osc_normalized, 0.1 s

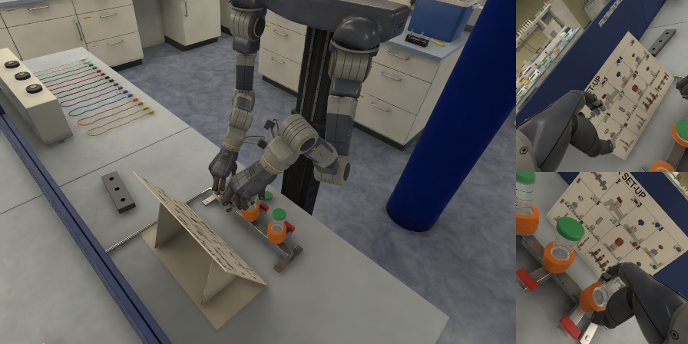R 391 29 106, -1 0 -100, 96 27 -1, 51, tips 14 13 125, 24 79 125, 6 79 126, -10 42 57, -22 42 51. L 501 239 282, 0 0 -100, -90 44 0, 56, tips 15 -11 124, 24 -82 126, 6 -82 125, -10 -40 66, -22 -39 59. Base. Camera 874 627 895, -53 -50 -68, -71 70 4

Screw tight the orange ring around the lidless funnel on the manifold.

[0.005, -0.002, -0.001, 0.006, -0.005, -0.299, 0.26, 0.000, 0.000, 0.000, 0.000, 0.000, 0.000, 0.000, 0.000, 0.000, 0.000, 0.000, 0.000, 0.000, 0.000, 0.000, 0.000, 0.000, 0.000, 0.000, 0.000, 0.000, -0.17, 0.000, 0.000, 0.000, 0.000, 0.000, 0.000, 0.000, 0.000, 0.000, 0.000, 0.000, 0.000, 0.000, 0.000, 0.000, 0.000, 0.000, 0.000]
